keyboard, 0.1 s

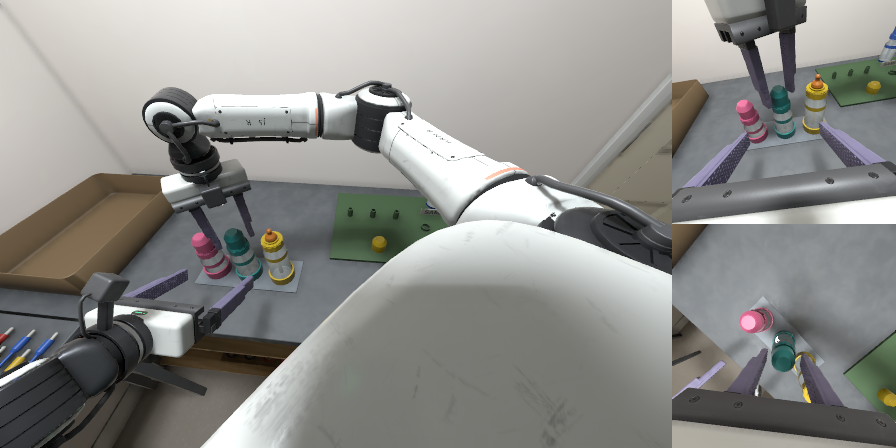R -229 378 333, -1 100 1, 84 0 54, 60. L -240 392 230, 10 57 81, 99 0 -12, 128. Base. Head -47 45. Camera 527, 0 71 70, 100 0 0

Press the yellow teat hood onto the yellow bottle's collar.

R> d2 r13 w1 z3
